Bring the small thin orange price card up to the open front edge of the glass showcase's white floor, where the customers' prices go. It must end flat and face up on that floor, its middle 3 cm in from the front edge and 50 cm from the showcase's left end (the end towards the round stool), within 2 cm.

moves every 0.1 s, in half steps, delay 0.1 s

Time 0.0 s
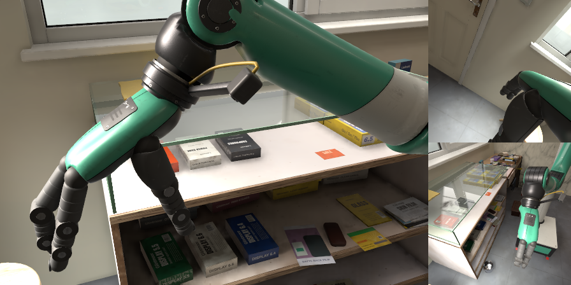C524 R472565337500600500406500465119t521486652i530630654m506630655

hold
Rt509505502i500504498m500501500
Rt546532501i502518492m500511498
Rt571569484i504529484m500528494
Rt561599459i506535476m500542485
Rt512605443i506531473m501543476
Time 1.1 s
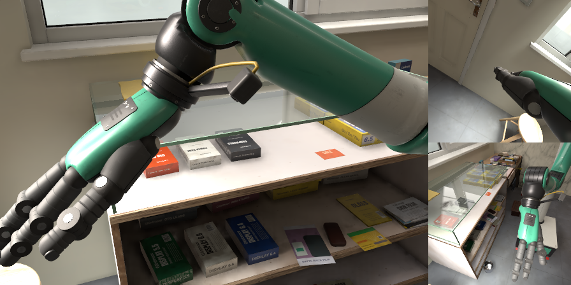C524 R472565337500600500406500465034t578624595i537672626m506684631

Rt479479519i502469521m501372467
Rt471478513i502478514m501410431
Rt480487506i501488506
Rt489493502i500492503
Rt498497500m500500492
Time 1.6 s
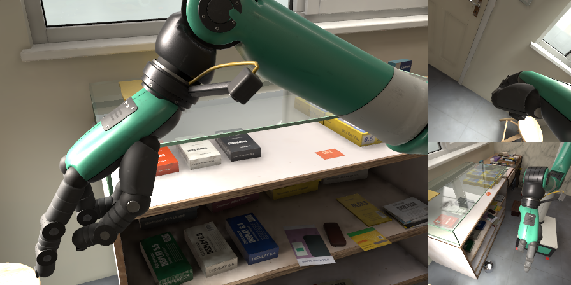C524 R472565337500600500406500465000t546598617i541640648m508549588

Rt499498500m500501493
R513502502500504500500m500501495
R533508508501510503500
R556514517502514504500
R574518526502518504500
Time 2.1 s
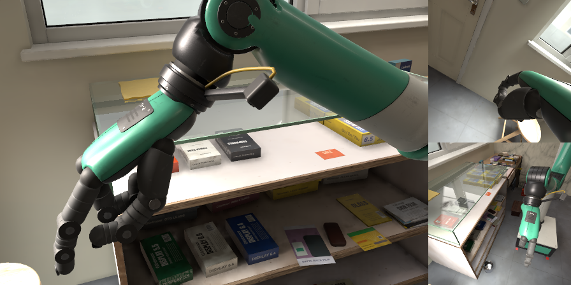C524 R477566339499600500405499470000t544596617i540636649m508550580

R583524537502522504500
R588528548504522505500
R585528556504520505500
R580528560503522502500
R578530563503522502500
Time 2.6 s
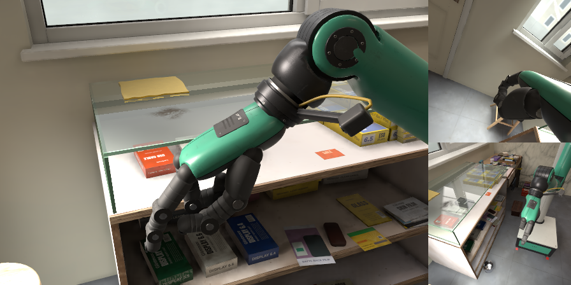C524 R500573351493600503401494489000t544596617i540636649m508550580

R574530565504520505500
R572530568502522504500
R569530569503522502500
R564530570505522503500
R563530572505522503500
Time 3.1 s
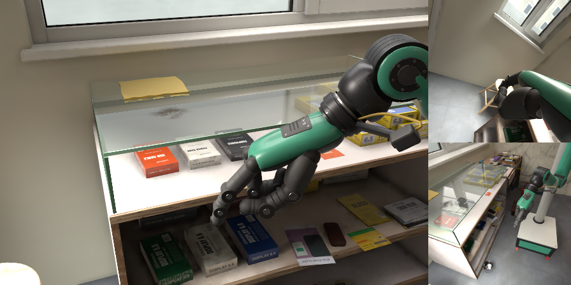C524 R520581370490599507401489509000t544596617i540636649m508550580

R560530572504522505500
R560530572504522505500
R557530573505522503500
R556530574505522503500
R555530576504522505500
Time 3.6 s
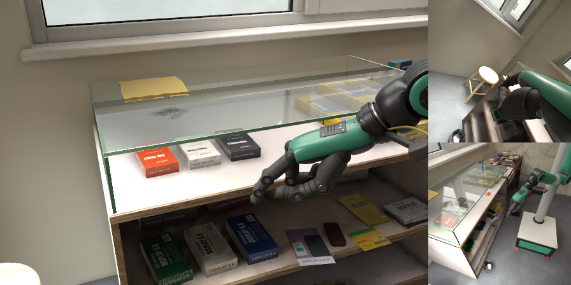C524 R536589390487599511406484529000t544596617i540636649m508550580

R552530576504520505500
R550530575505522503500
R549530577505522503500
R548530579504522505500
R548530579504522505500
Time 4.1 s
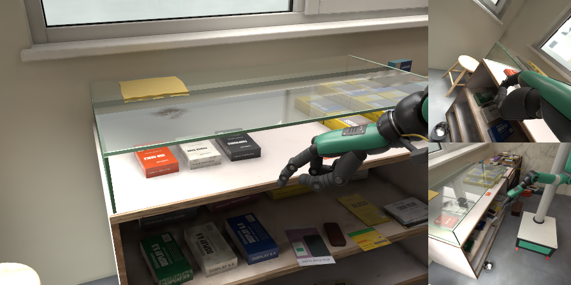C524 R550597411485598516414479547000t544596617i540636649m508550580

R546530578505522503500
R545528579505522503500
R544528581505522503500
R544528581505522506500
R544528581505522506500
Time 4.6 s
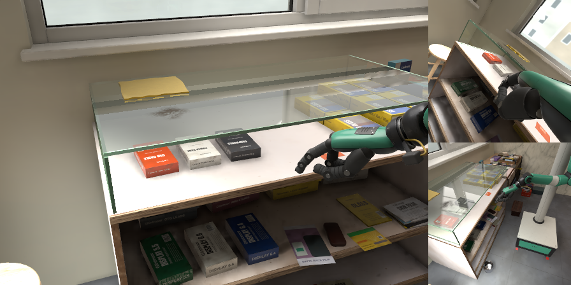C524 R563605433484596521427474563000t544596617i540636649m508550580

R544528581505522503500
R543528583503522502500
R541526581505522503500
R544524581505524503500
R546524582504524505500
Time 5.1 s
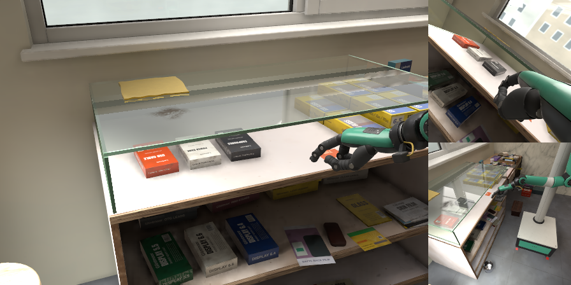C524 R575612455484595527442469576000t544596617i540636649m508550580

R542524577504522505500
R539520567505522503500
R534516557505522503500
R529512546505520503500
R521510533503516502500
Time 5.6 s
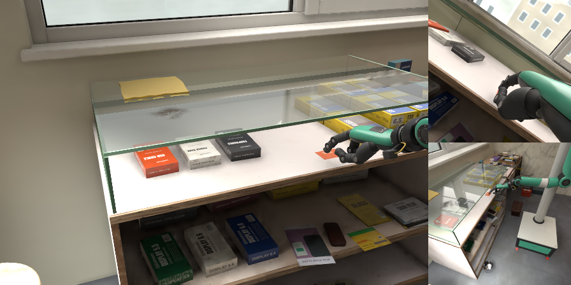C524 R586618474486593533461464585000t544596617i540636649m508550580

R513506523502512501500
R507504514502508501500
hold
hold
hold
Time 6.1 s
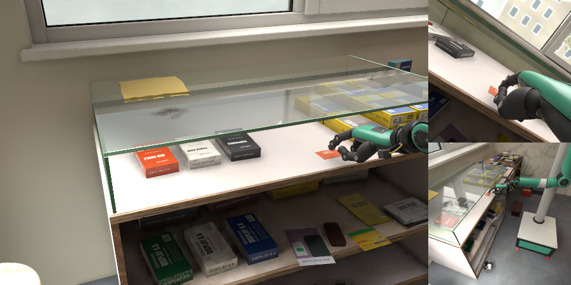C524 R589619478487593535468463587000t544596617i540636649m508550580

R502502501
R504506501
R506508502
R506508502
R506508502
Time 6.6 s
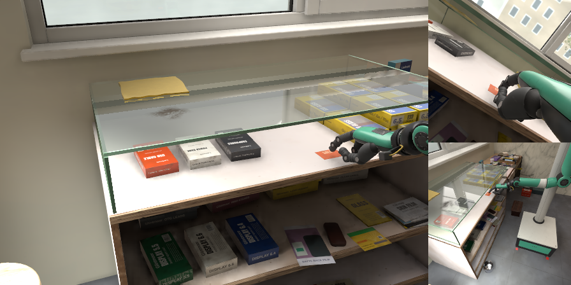C524 R590621479487593535468463587000t544596617i540636649m508550580

R504510501
R502510501
R500510500
R500512500
R500512500
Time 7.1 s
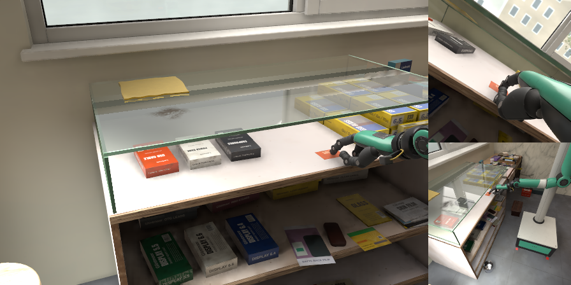C524 R591624479487593535468463587000t544596617i540636649m508550580

R500510500
R500510500
R500512500
R500500500500500500500i500499501
R501496498498500499500i500498502
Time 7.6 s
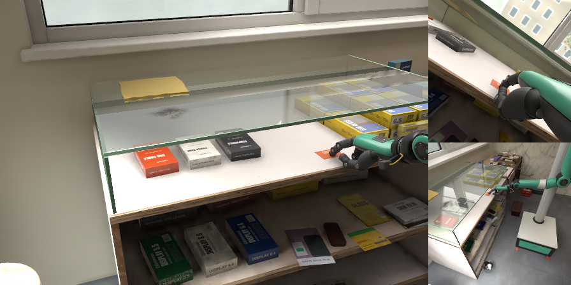C524 R590625479486592536468462587000t544596617i540638648m508550580

R500500500i500497502
hold
Ri499497501
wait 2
R493504493i500499500
R485506487
R471506478
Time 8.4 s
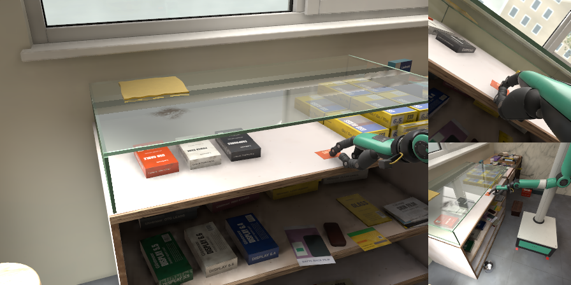C524 R590625478487592536468462587000t544596617i540637650m508550580

R461504471i500497501
R455504467i500496501
R454504464i501495501
R454504464
R454504464
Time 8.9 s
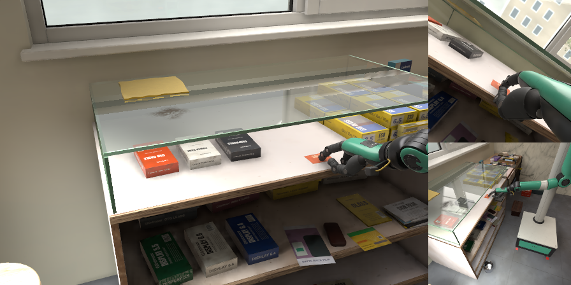C524 R580625471487592536468462587000t544596617i539637649m508550580

R453504466i501495502
R453504466
R456504468i500494503
R463504470
R472504476i501495502
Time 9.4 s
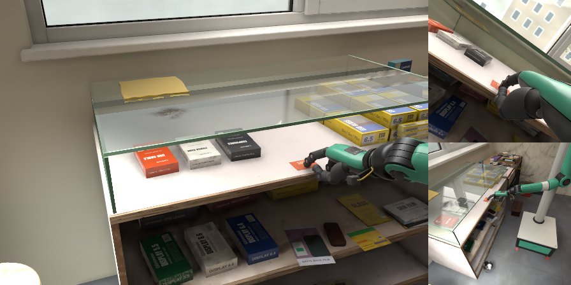C524 R568625462487592536469461587000t544596617i540636649m508550580

R481506485
R490506490
Ri501496501
hold
hold
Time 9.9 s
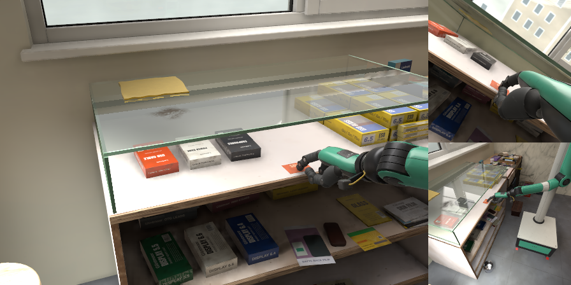C524 R563625459486592536469461587000t544596617i540636650m508550580

R501496498497500498500i500497502
R501486498
R499474497
R502466494i500500499
R507464478i500503498
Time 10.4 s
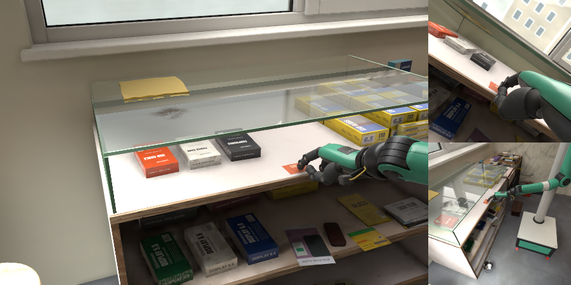C524 R563622459487593535468463587000t544596617i540633651m508550580

R513464463
R522468443
R529476425
R532484418
R528488423
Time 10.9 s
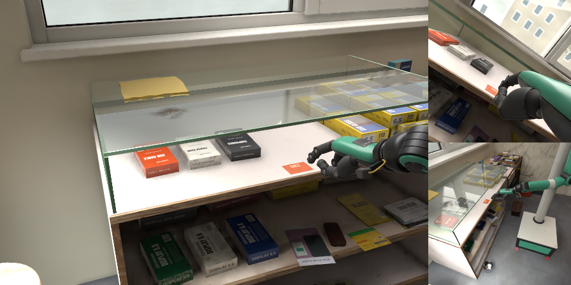C524 R568613446487593535468463587000t544596617i541636649m508550580

R523494438
R516498458
R507500478
R502500494
hold
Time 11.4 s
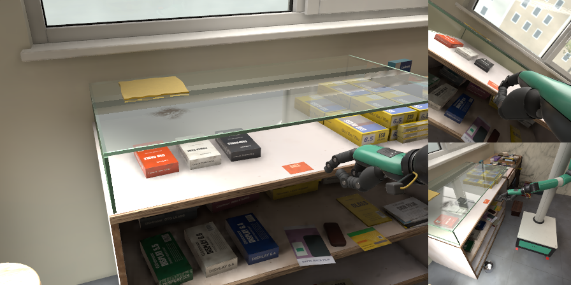C524 R574611431487593535468463587000t544596617i541636649m508550580

hold
hold
hold
hold
hold
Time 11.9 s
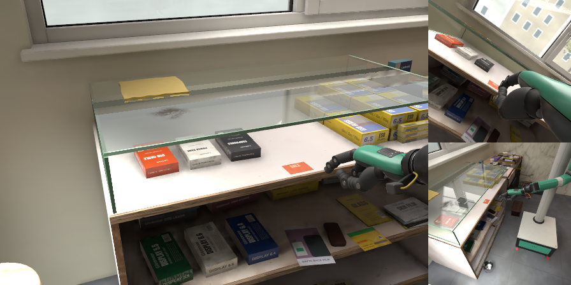C524 R574611431487593535468463587000t544596617i541636649m508550580

hold
hold
hold
hold
hold
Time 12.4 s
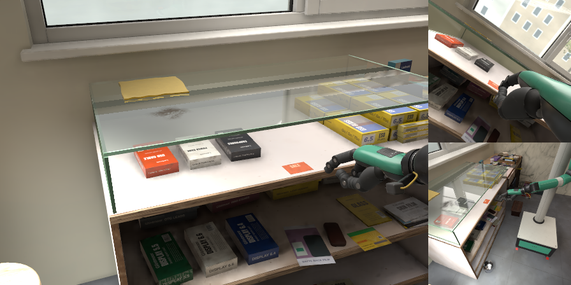C524 R574611431487593535468463587000t544596617i541636649m508550580

done
